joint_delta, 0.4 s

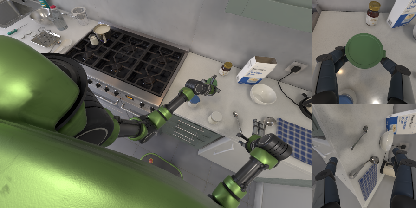R joints 14 -7 122 3 -106 -13, 516 -301 117, 76 0 -65, 65 0 76, 126, tips 0 -75 146, 12 74 147, -12 74 147. L joints -19 15 86 36 -49 75, 709 -10 117, 79 -3 -62, -4 -100 -1, 53, tips 0 35 145, 12 -34 146, -12 -36 146. Torso joints 734. Camera 89 32 824, 40 24 -89, 52 -86 0

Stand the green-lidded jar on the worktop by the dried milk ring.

R500499501500500499500i500500500m500500500 L476568285603618364485t500483496i500514497m500516497
